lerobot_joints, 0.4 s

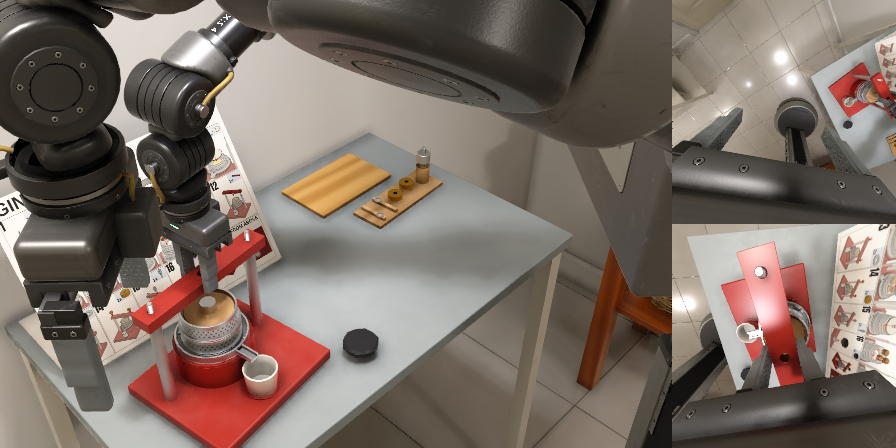R joints 84 9 -113 65 -66 5 -85, 594 -137 194, 0 0 -100, 80 -60 0, 34. L joints 131 29 -127 95 -72 34 150, 547 283 518, 0 0 -100, 0 -100 0, 110. Torso joints 936. Base. Camera 375 672 909, 2 -79 -61, -100 -1 -2
{"right_j1.pos": 84.4, "right_j2.pos": 9.2, "right_j3.pos": -113.3, "right_j4.pos": 65.4, "right_j5.pos": -65.8, "right_j6.pos": 5.0, "right_j7.pos": -85.0, "right_grip.pos": 31, "left_j1.pos": 130.8, "left_j2.pos": 28.7, "left_j3.pos": -126.9, "left_j4.pos": 94.9, "left_j5.pos": -72.4, "left_j6.pos": 33.7, "left_j7.pos": 149.8, "left_grip.pos": 100, "t1.pos": 936.2, "forward.pos": 0.0, "left.pos": 0.0, "turn_left.pos": 0.0}

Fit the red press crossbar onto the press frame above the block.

{"right_j1.pos": 84.3, "right_j2.pos": 9.2, "right_j3.pos": -113.3, "right_j4.pos": 65.4, "right_j5.pos": -65.7, "right_j6.pos": 4.9, "right_j7.pos": -85.0, "right_grip.pos": 42, "left_j1.pos": 130.8, "left_j2.pos": 28.8, "left_j3.pos": -126.9, "left_j4.pos": 94.9, "left_j5.pos": -72.4, "left_j6.pos": 33.7, "left_j7.pos": 149.8, "left_grip.pos": 100, "t1.pos": 936.2, "forward.pos": 0.0, "left.pos": 0.0, "turn_left.pos": 0.0}
